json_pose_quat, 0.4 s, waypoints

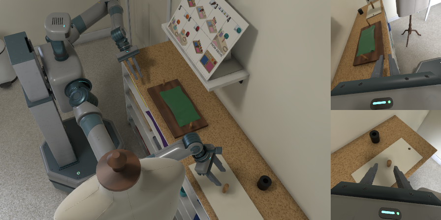R 488 -838 111, 42 -38 -82, -74 -67 -8, 60. L 416 -109 89, 11 -77 -63, -98 2 -21, 18. Base. Camera -31 -1242 1357, 30 53 -79, 89 -45 3
{"right": {"position": [0.488, -0.838, 0.111], "rotation": [0.087, 0.868, -0.399, 0.284], "gripper": 0.060}, "left": {"position": [0.416, -0.109, 0.089], "rotation": [0.234, 0.599, -0.676, 0.360], "gripper": 0.018}, "base": [0.000, 0.000, 0.000]}

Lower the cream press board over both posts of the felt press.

{"right": {"position": [0.516, -0.884, 0.033], "rotation": [0.130, 0.870, -0.370, 0.300]}, "left": {"position": [0.416, -0.107, 0.089], "rotation": [0.235, 0.598, -0.676, 0.361]}}
